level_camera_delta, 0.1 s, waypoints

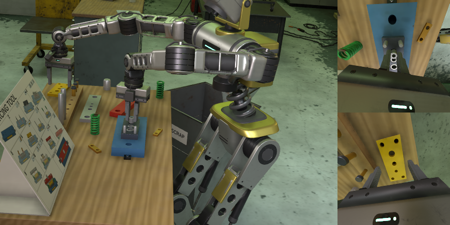R -405 795 2155, 0 100 0, -99 0 14, 74. L -75 760 1756, 0 100 0, 97 0 -26, 17. Base. Camera 833, 3 38 92, 100 -7 0

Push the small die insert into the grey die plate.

R500500500 L499507500500500499492 B500500500
